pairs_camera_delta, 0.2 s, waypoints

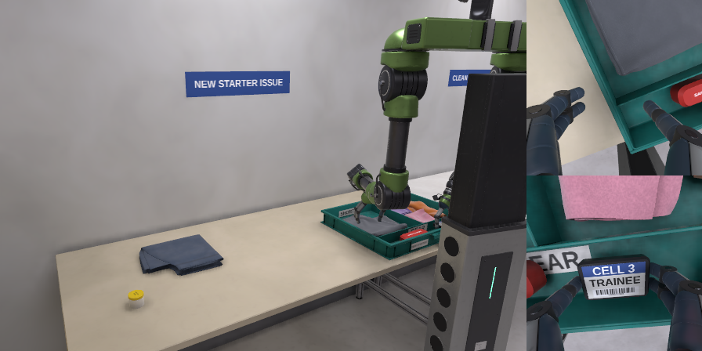R 899 239 1907, -1 96 27, 88 -13 46, 86, tips 0 -51 145, 12 52 146, -12 52 147. L 483 199 1754, 1 91 41, 100 -2 3, 82, tips 0 50 146, 12 -49 146, -12 -49 147. Base. Camera 815, 0 -96 -28

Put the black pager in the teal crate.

R: position x=-2 y=+15 z=+3 rotation rx=-0.1 ry=-1.0 rz=-0.3 grip=-15 thumb thumb_x=+0 thumb_y=+24 thumb_z=-2 index index_x=+0 index_y=-21 index_z=-1 middle middle_x=+0 middle_y=-20 middle_z=+0 | L: position x=-40 y=+4 z=-6 rotation rx=-2.1 ry=-10.7 rz=-2.6 grip=+2 thumb thumb_x=+0 thumb_y=+1 thumb_z=+0 index index_x=+0 index_y=-1 index_z=+0 middle middle_x=+0 middle_y=-2 middle_z=+0
